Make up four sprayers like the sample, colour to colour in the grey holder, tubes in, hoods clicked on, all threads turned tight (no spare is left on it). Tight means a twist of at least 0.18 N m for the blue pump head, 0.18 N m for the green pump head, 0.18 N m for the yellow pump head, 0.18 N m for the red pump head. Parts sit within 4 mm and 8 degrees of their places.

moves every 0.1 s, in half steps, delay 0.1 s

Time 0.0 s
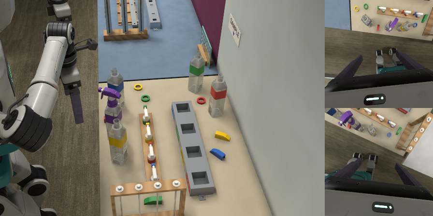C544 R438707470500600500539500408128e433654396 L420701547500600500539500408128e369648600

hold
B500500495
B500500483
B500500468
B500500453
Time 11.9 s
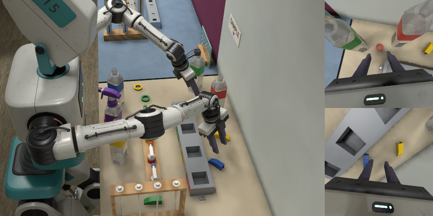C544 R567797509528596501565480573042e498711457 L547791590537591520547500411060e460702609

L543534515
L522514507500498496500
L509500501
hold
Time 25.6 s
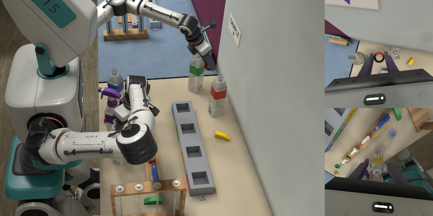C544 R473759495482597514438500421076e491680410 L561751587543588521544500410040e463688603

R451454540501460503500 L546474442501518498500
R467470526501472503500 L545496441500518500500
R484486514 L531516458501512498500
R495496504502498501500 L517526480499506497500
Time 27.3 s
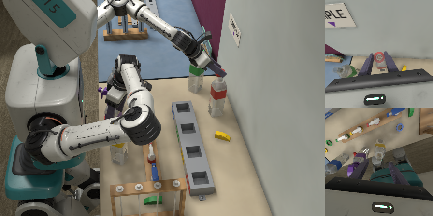C544 R463750503477597509462500407076e493677423 L570750573569569523531500405040e464686601

L503506502
L506504502
L506502502
L504502500
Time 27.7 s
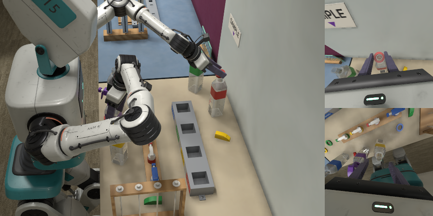C544 R463750503477597509462500407076e493677423 L571751574570567523531500405040e464687601

L502506501
L502508501499498502500
L501510503495498511500
L502510501491500525500
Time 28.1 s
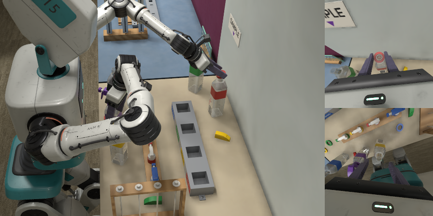C544 R463750503477597509462500407076e493677423 L571752574570568523531500405040e465688601

L502508501491500530500
L501508498492500528500e525500468
L501508498491500525500e521502471
L500508500493500522500
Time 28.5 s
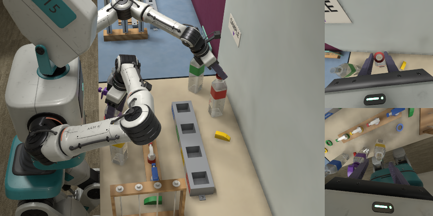C544 R463750503477597509462500407076e493677423 L572754574555582518532500405040e469688596

L498510499497500512500
L499510497
L499510502
L501510503
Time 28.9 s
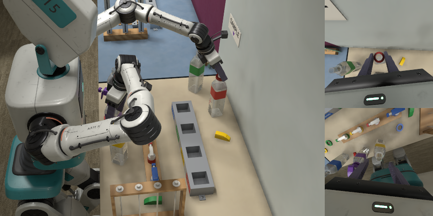C544 R463750503477597509462500407076e493677423 L572756574546588516531500405040e472690592

L500510500
L500510500
L500510500
L500508500
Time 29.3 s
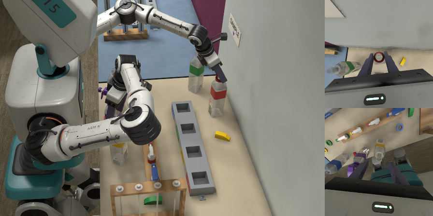C544 R463750503477597509462500407076e493677423 L571758574546587516531500405040e472691592

L500506500
hold
hold
L500502500499500502536
hold
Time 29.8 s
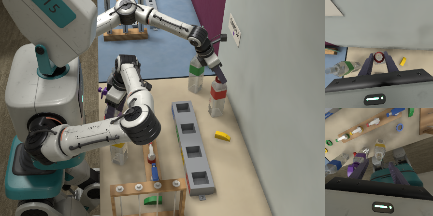C544 R463750503477597509462500407076e493677423 L572759574546587516532500405040e472691593

hold
L500502500
hold
hold
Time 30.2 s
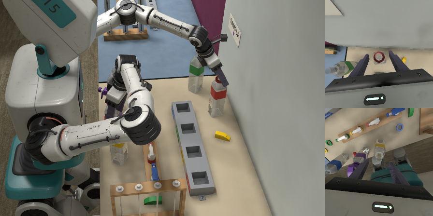C544 R463750503477597509462500407076e493677423 L571760574545588515532500405076e472692592

L503508502
L508526503
L510544504
L510558504
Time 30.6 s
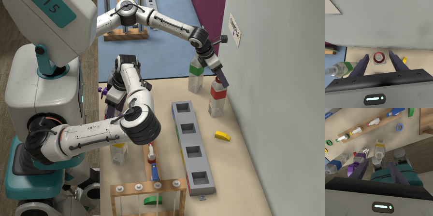C544 R463750503477597509462500407076e493677423 L572762574545588515532500405076e473693592

L506566502e509526494
L503562499
R500500500 L500548500
L499536502
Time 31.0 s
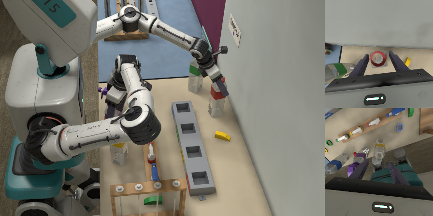C544 R463750503477597509462500407076e493676423 L574776574545588515532500405076e475699591

L500522500
hold
hold
L500500500500500500470
